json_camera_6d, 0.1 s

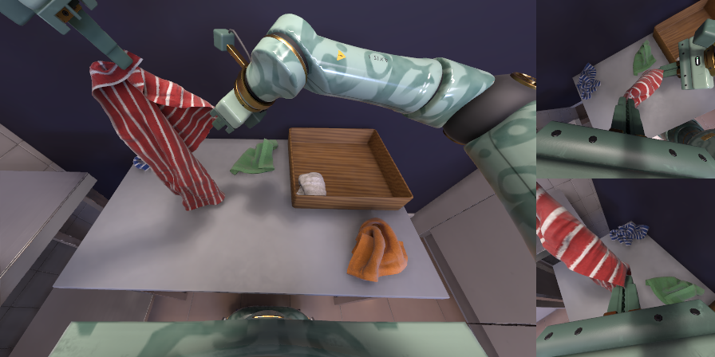R -107 -125 397, -63 15 76, 44 -74 51, 2. L -218 -178 259, 10 19 98, 74 64 -20, 2. Base. Head 0 52. Camera 1338, 0 -62 -79
{"right": {"position": [-0.107, -0.125, 0.397], "rotation": [-0.640, -0.658, -0.397, 0.440, -0.737, 0.513], "gripper": 0.002}, "left": {"position": [-0.218, -0.178, 0.259], "rotation": [0.663, -0.744, 0.078, 0.742, 0.640, -0.198], "gripper": 0.002}, "base": [0.000, 0.000, 0.000], "head": [0.000, 0.908]}

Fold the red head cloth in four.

{"right": {"position": [-0.099, -0.129, 0.380], "rotation": [-0.690, -0.616, -0.379, 0.390, -0.758, 0.523], "gripper": 0.000}, "left": {"position": [-0.231, -0.176, 0.257], "rotation": [0.729, -0.683, 0.038, 0.670, 0.702, -0.239], "gripper": 0.001}, "base": [0.000, 0.000, 0.000], "head": [0.002, 0.907]}
